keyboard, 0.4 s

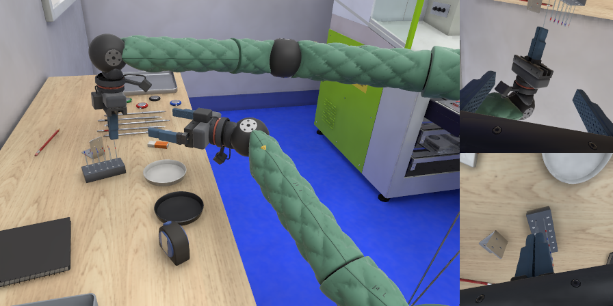R -294 433 827, -8 100 -4, 49 0 -87, 0. L -143 370 772, -94 0 33, -33 0 -94, 110. Camera 541, 1 51 86, 100 -2 0

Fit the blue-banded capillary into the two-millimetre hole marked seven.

R> a2 f6 s1 z2
